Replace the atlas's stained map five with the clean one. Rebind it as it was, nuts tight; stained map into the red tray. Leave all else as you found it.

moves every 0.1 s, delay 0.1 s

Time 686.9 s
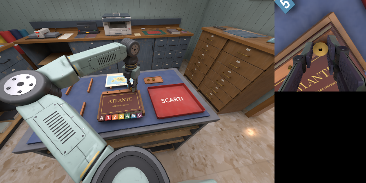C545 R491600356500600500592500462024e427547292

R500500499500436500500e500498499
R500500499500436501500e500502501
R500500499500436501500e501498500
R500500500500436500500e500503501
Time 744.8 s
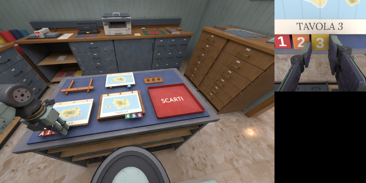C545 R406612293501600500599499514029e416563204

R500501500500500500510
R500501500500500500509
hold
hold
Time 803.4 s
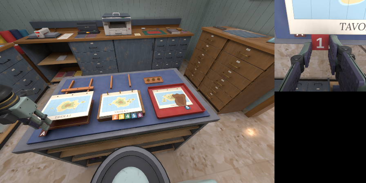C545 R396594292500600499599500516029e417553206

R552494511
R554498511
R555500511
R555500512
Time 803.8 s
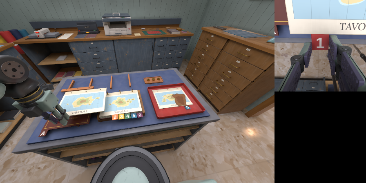C545 R417592296499600499599501516029e419548207

R556500512
R554500511
R553500511e491500524
R553501511e489502530
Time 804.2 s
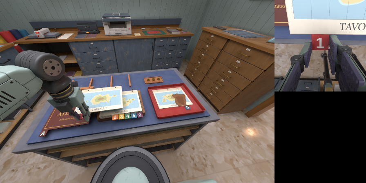C545 R440592300499600499599501516029e419543213

R549503511e490500532
R544504509e490503533
R531508507e491508526
R517511504e495507515
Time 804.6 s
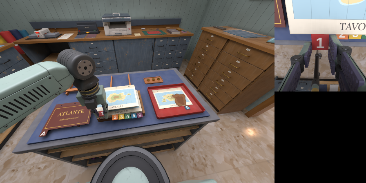C545 R459593304499600499599501516029e415543226

R506508502e498504505
R502503501501500500500
hold
hold
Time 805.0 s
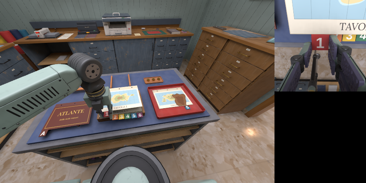C545 R462596305500600499599500516029e413544230

R500502499
R501505499
R501508499
R500509500
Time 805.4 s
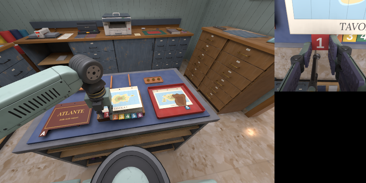C545 R462598305499600499599501516029e413545230

R500510500
R500509500
R500506500
R500503501
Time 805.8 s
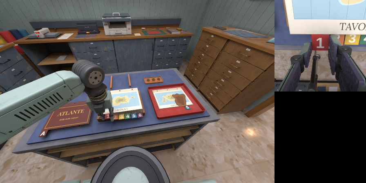C545 R462601305500600500599501516029e413546230

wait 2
R500500500
hold
R500501500
R500506500
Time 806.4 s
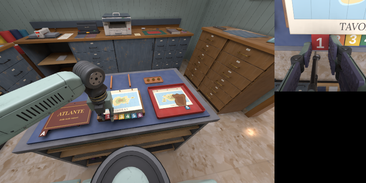C545 R462602305500600499599501516029e412546230

R500510500
R500508500
R500503500
hold
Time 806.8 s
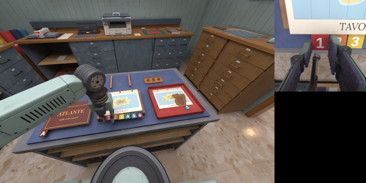C545 R462605305500600499599500516029e412547230

hold
R500500500500500500510
R500500500500500500508
hold
hold
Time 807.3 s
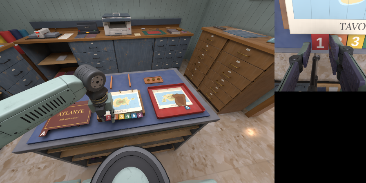C545 R462605305500600499599500516037e412548230

R498497500
R495490499
R487488497
R475492495
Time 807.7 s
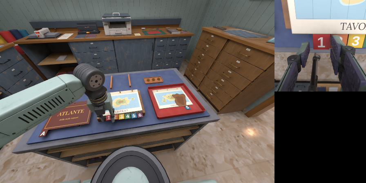C545 R461603305500600500599500516038e412547229

R462497492
R453499490
R449500490
R447500489
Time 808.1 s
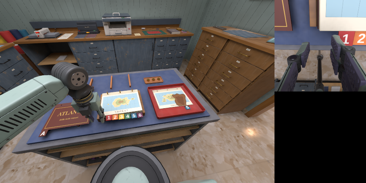C545 R448601302500600500599500516038e413552220

R448501490500501500500e508504476
R448500490e510495479
R448500490e508497483
R448500490
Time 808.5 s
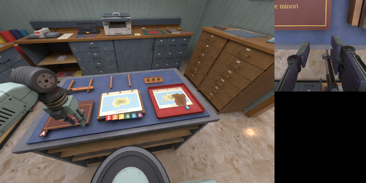C545 R426601298501600500599499516038e415555210

R447500489
R447499489
R449501490e502497497
R448503491e503489500
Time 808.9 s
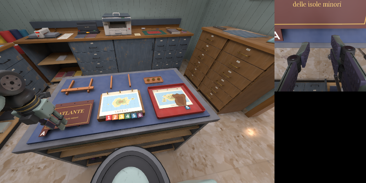C545 R405601294501600500599499515038e416557206

R453506491e501493502
R460511492
R473516496
R484518499
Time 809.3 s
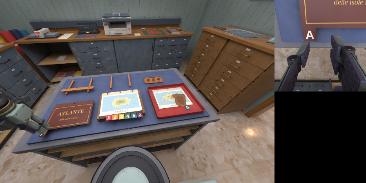C545 R385604290501600500599499516038e417556206

R494515500
R499508500
hold
R500500500
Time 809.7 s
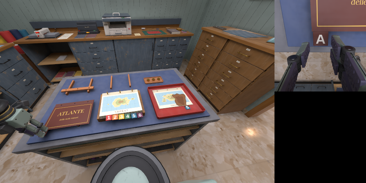C545 R381609289500600500599500515038e416559207

hold
R500503500
R501510500
R501514500500499500500
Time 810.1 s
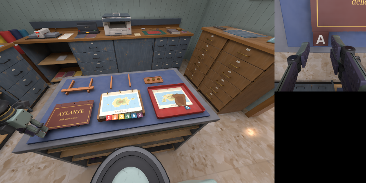C545 R381610289500600500599500515038e416559207

R501513500
R500508500
R500504500
hold
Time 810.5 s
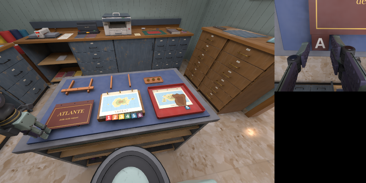C545 R381615289500600500599500516038e415561206

hold
R501500500500500500482
hold
R500500500
hold
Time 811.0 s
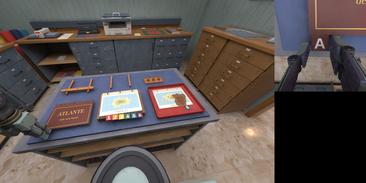C545 R382615289500600500599500516034e415562206

hold
hold
hold
hold
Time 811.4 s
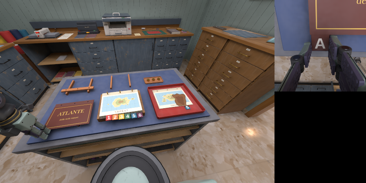C545 R382615289500600500599500516030e415562206

hold
hold
R500490500
R501479501
R503468501501500500500
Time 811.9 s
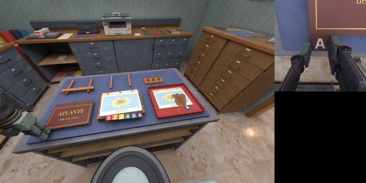C545 R382614289500600499599500516029e416561206

R505463501
R511462502
R519465504
R533474507
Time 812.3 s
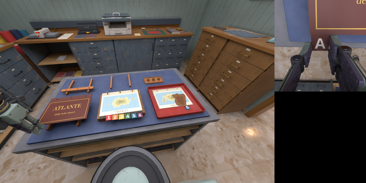C545 R384600290500600500599500516029e417554207

R545483509
R553492511
R555497511
R554500511
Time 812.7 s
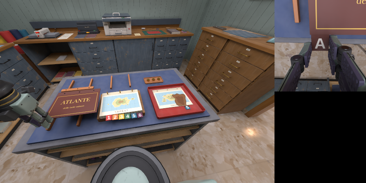C545 R401592293499600500599501516029e419548206

R555500511
R555500512
R556500512500501499500e491503516
R555500512e489505520
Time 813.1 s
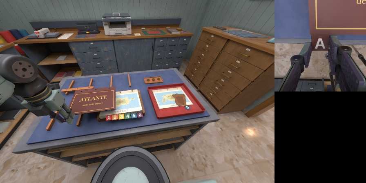C545 R423592297499600500599501516029e420544208

R555501512
R550502510e494495522
R544504509e489505525
R530508507e489510520
